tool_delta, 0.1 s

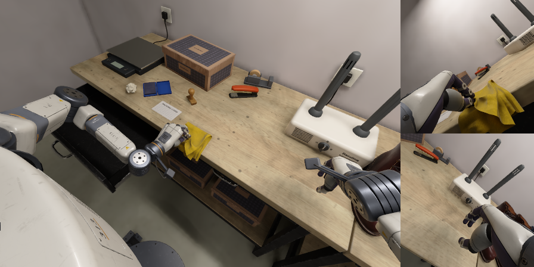R 361 478 228, 4 100 8, 55 -9 83, 34, tips 15 22 125, 24 71 125, 6 71 125, -10 40 66, -21 39 60. L -37 577 469, 45 67 59, -40 75 -53, 0, tips 15 -37 126, 25 -47 125, 8 -49 127, -10 -43 56, -22 -42 51. Base. Camera 1510, 2 77 64, 100 -3 0

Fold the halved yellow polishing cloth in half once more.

R500500500500500500499t501500500i500500500m500500500r500500499l500500500 L500502501499500499500t501486495i498505498m498507496r500500499l500500500
